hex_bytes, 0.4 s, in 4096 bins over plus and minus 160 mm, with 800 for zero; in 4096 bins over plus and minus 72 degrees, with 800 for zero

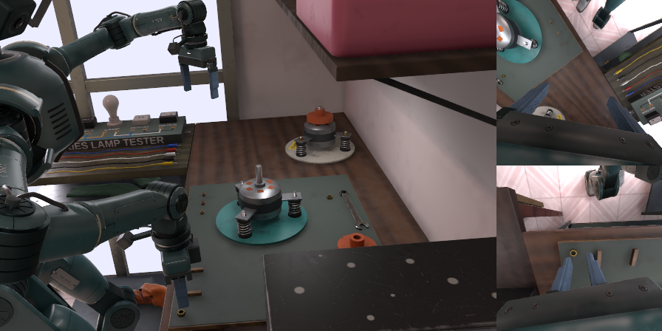R -165 604 699, 1 100 0, -22 0 97, 28. L -156 372 1264, 0 100 0, -69 0 73, 110. Base. Camera 1455, -3 44 90, 100 6 0

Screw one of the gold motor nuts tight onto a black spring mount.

8327CD81B800800800BFE800800800800800800000800800800
